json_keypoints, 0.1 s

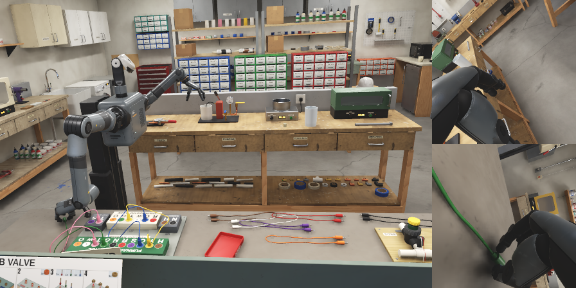R -142 -436 19, -41 43 -81, -87 -46 19, 9, tips 17 29 124, 25 64 125, 6 44 75, -13 40 67. L 332 635 359, 0 0 -100, -100 0 0, 96, tips 17 13 122, 29 -106 123, 6 -107 125, -18 -107 121. Base. Camera 805 -1758 868, -13 93 -33, 99 12 -5
{"right": {"points": [-93.3, -487.5, 116.3, -130.0, -429.7, 16.7, -154.8, -443.0, 22.2], "thumb": [16.6, 28.9, 123.6], "index": [25.0, 64.1, 125.0], "middle": [5.6, 44.1, 75.1], "ring": [-13.1, 39.9, 67.2]}, "left": {"points": [332.1, 635.4, 479.0, 274.1, 635.3, 359.0, 390.1, 635.3, 359.0], "thumb": [16.8, 12.6, 122.0], "index": [29.1, -106.0, 123.5], "middle": [5.6, -106.9, 124.6], "ring": [-18.0, -107.0, 121.0]}, "base": [0.0, 0.0, 0.000]}

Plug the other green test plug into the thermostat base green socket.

{"right": {"points": [-93.2, -487.2, 113.8, -130.2, -429.6, 14.3, -154.5, -442.6, 19.8], "thumb": [17.1, 30.6, 123.8], "index": [24.6, 61.5, 125.0], "middle": [5.6, 44.0, 74.7], "ring": [-13.3, 40.5, 66.9]}, "left": {"points": [332.3, 635.4, 479.1, 274.3, 635.4, 359.1, 390.3, 635.4, 359.1]}}
